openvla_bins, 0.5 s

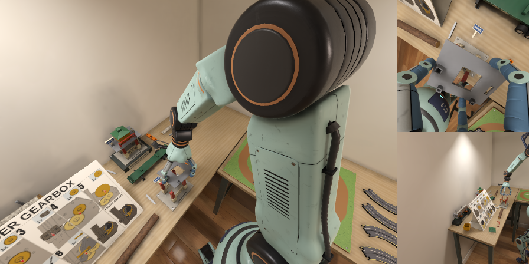R -89 159 614, -17 81 57, 59 -38 71, 113, tips 0 -66 148, 57 31 147, -55 30 147. Base. Camera 719, 0 -67 -74

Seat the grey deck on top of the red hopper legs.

127 132 131 128 128 128 175 128 128 128 128 128 128 128 128 128 128 128 128
